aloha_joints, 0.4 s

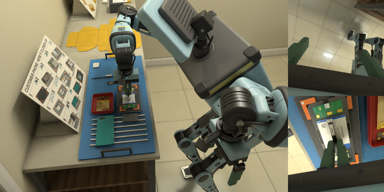R joints 144 40 -100 122 -76 84 1, 426 -145 876, 0 0 -100, 98 -19 0, 7. L joints 70 125 -5 122 133 -101 24, 279 425 1067, 0 0 -100, 0 -100 0, 110. Torso joints 289. Base. Camera 558 736 1662, -17 -72 -68, -96 27 -4
[1.217, 2.184, -0.080, 2.134, 2.329, -1.765, 0.416, 1.00, 2.506, 0.690, -1.751, 2.125, -1.331, 1.472, 0.016, 0.07, 0.289, 0.000, 0.000, 0.000]

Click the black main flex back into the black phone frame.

[1.218, 2.183, -0.081, 2.134, 2.330, -1.765, 0.416, 1.00, 2.495, 0.660, -1.748, 2.107, -1.340, 1.463, 0.029, 0.06, 0.289, 0.000, 0.000, 0.000]
